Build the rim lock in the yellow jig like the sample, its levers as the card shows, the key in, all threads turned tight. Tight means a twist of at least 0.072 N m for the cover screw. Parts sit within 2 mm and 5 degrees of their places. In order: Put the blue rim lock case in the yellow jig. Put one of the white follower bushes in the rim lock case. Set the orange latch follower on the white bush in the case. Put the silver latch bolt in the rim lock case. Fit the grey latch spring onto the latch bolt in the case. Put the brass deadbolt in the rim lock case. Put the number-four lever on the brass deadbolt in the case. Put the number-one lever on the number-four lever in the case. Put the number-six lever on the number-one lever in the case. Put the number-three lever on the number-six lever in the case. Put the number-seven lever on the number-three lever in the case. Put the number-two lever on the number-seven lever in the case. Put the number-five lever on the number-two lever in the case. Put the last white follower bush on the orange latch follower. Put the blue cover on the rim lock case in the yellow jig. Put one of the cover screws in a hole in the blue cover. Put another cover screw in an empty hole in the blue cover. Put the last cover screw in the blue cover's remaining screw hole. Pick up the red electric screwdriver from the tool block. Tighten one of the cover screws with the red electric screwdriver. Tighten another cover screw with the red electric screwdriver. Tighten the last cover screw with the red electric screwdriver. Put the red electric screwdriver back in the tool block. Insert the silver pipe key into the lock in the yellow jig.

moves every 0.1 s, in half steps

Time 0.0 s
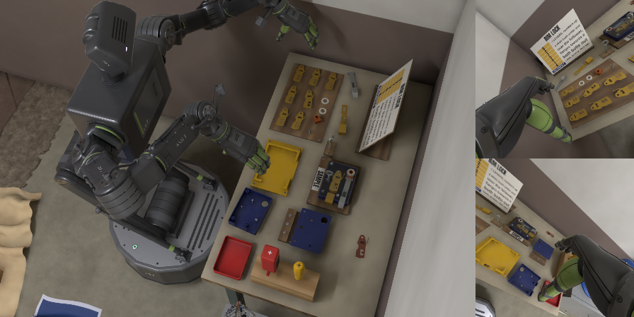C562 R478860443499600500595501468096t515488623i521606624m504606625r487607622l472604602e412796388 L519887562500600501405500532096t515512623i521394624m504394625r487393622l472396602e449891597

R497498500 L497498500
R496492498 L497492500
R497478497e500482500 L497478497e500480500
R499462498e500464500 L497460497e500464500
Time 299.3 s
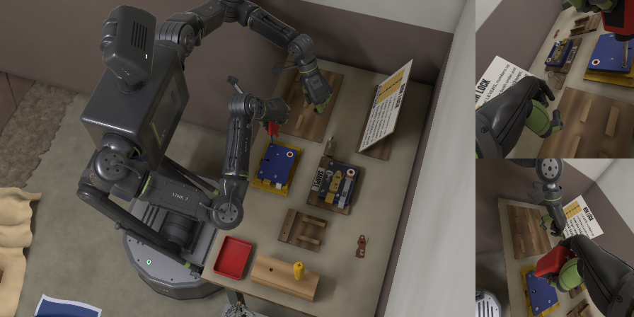C562 R497889489496600505588501547035t509521624i524570625m508573625r490543556l478542551e463866404 L532915516500600501450499587011t518471606i518434608m506457574r490460566l479461560e465868587

Rt514536488
hold
hold
hold
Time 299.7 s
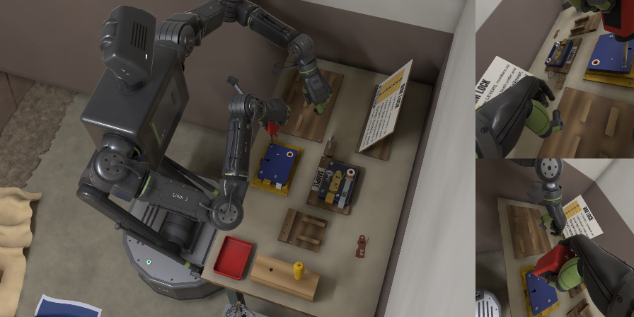C562 R497889489496600505588501547036t513521624i524570625m507572625r490543556l478542551e463866404 L532915516500600501450499587011t518471606i518434608m506457574r490460566l479461560e465868587

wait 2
Lt500502504i499497505m500500503
Lt500512513i499486514m499497519
Lt501523518i502471517m498476542
Rt511536487 Lt501533513i505469511m499453545
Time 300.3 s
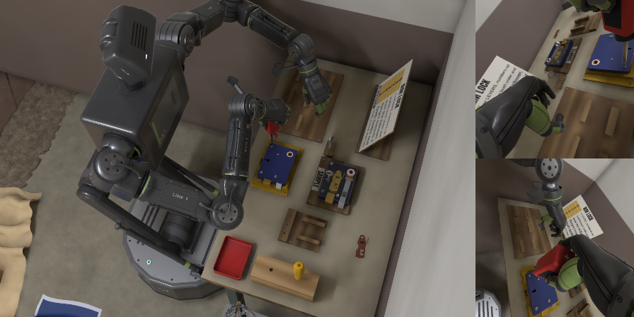C562 R497889489496600505588501547036t514520624i524570625m507572625r490543556l478542551e463866404 L532915516500600501450499587022t518478615i516425619m506456586r490460566l479461560e465868587

Lt500530504i505478502m501442530
Lt497518499i505491499m502465511
Lt497508499i503495499m501479501
hold
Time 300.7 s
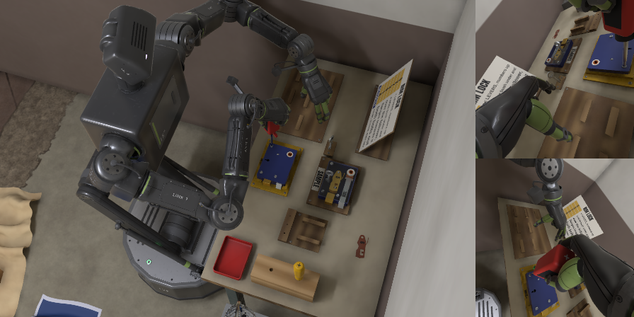C562 R497889489496600505588501547036t514521624i524571625m507572625r490543556l478542551e463866404 L532915516500600501450499587096t516511623i523398626m506400626r490460566l479461560e465868587

Lt499501500
hold
hold
R497496500502488499500 Lt500496501i500506501m500504500
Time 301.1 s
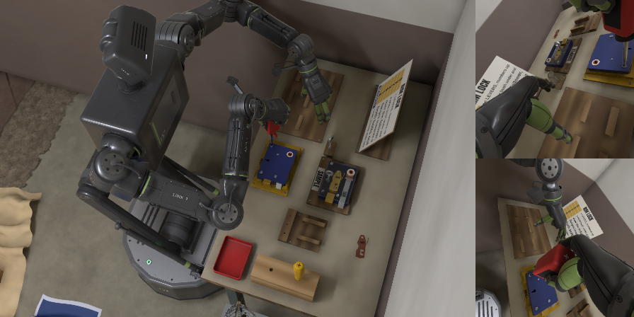C562 R497889489496600505588501547036t515521624i524571625m507572625r490543556l478542551e463866404 L532915516500600501450499587096t515512623i524394624m506394625r490460566l479461560e465868587

R497496500502474499500 Lt500488501i500516501m500512500
R497494500500474500500 Lt500489501
R496492501500482500500 L497494497t500487500i500512500m500512500
R496486501502488499500 L504482486500494500500t500488500i500512500m500512500
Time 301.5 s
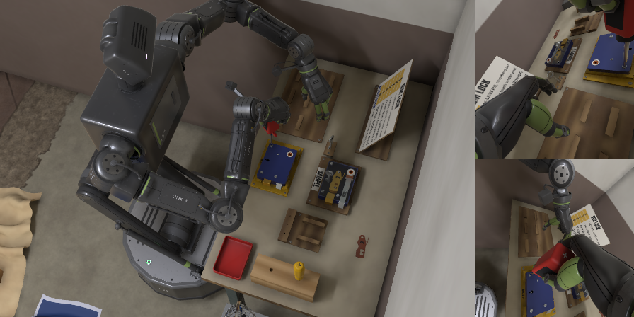C562 R497889489496600503579501562035t521520624i524572625m506570625r490543556l478542551e462865401 L532915516500600501450499587076t515500624i524411625m506407625r490460566l479461560e465868587

R496478498t502536487i497480494m499485494 L512470471500486500500t500487500i500512500m500512500
R494472481501502502500 L517466453500482500500t500487500i500512500m501512500
R496474459500510500500t498536488i498480494m499486495 L522468441500480500500t500488500i500512500m501512500
R495472433500520500500 L527480434502478499500t500490500i500511500m500512500
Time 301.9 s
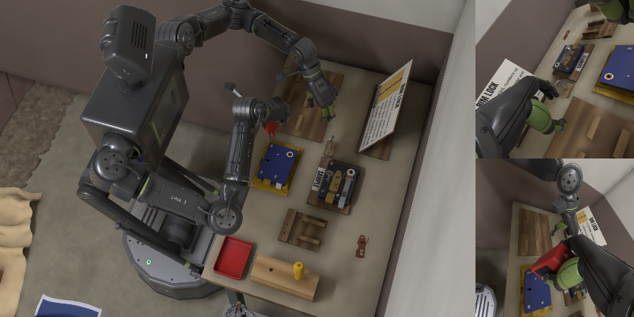C562 R496885487496600504578501563035t523521624i522572625m506569625r490543556l478542551e462863398 L535910509500600501441499581049t515486624i524424625m506420625r490460566l479461560e471873580

R493470413500526500500t497536488 L529494432502478499500t500491500i500505500m500511500
R491470402500528500500 L526508435499478498500t500493500i500503500m500505500
R490472397500530500500t498536488 L524518445499480498500t500497500m500503500
R490476397500530503500 L515522460499484498500t500501500
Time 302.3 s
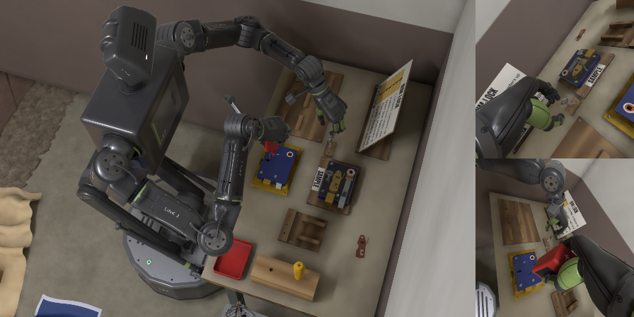C562 R495879464497600505590500543035t519520624i522572625m505570625r490543556l478542551e456862384 L543911494500600501427499568029t515475624i524432625m506431626r490460566l479461560e478880566

R491478399500530503500t498536487m501485494e459486432 L507520475500488497500t500496499i500503499m500504499r500500499l500500499
R490480397498530501500 L504510489502494499500t500499500i500501500m500501500r500500501l500501500
R490480394499530498500 L499502496t500495499i500502499m500502499r500500499l500500499
R490484394500528500500 Lt500500501i500499500m500499500r500500501l500500501
